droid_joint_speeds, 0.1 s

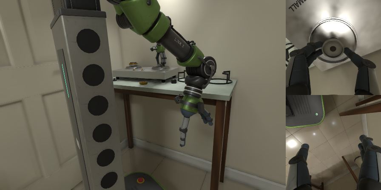R joints 8 -25 79 -4 -79 -6, 193 -238 751, 25 0 -97, 97 0 25, 126, tips 0 -75 146, 12 74 147, -12 74 147. L joints 13 17 69 -38 -71 -108, 565 400 938, -1 0 -100, 22 98 0, 52, tips 0 35 145, 12 -35 147, -12 -34 147. Torso joints 831. Base. Camera -250 -578 1056, 52 81 -28, 83 -56 -6

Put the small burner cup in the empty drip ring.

[0.00, 0.00, 0.00, 0.00, 0.00, 0.00, 0.00, 0.000, 0.000, 0.000, 0.000, 0.000, 0.000, 0.000, 0.000, 0.000, -0.02, -0.30, 0.63, 0.06, -0.27, -0.19, 0.55, 0.000, 0.017, 0.001, 0.000, -0.017, 0.001, 0.000, -0.017, 0.003, 0.000, 0.000, 0.000, 0.00]
